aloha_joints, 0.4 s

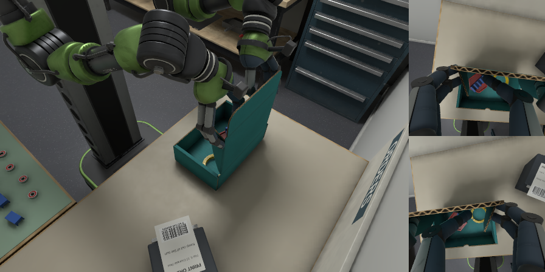R joints -13 13 106 35 -85 105, 600 -46 1020, 39 2 -92, -5 -100 -4, 35, tips 0 -17 142, 12 39 147, -12 32 146. L joints -7 12 107 38 -88 101, 600 94 1021, 39 -3 -92, 4 -100 5, 38, tips 0 19 142, 12 -39 147, -12 -32 146. Torso joints 709. Base. Camera 787 -359 1447, -39 48 -78, 76 65 2
[-0.117, 0.202, 1.874, 0.671, -1.544, 1.764, 0.30, 0.000, 0.019, 0.142, 0.012, -0.039, 0.147, -0.012, -0.032, 0.146, -0.228, 0.220, 1.848, 0.606, -1.477, 1.834, 0.28, 0.000, -0.017, 0.142, 0.012, 0.039, 0.147, -0.012, 0.032, 0.146, 0.709, 0.000, 0.000, 0.000]

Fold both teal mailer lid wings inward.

[-0.048, 0.249, 1.817, 0.726, -1.662, 1.638, 0.36, 0.000, 0.033, 0.145, 0.012, -0.028, 0.146, -0.012, -0.031, 0.147, -0.158, 0.256, 1.804, 0.668, -1.595, 1.705, 0.36, 0.000, -0.033, 0.145, 0.012, 0.030, 0.146, -0.012, 0.033, 0.147, 0.709, 0.000, 0.000, 0.000]
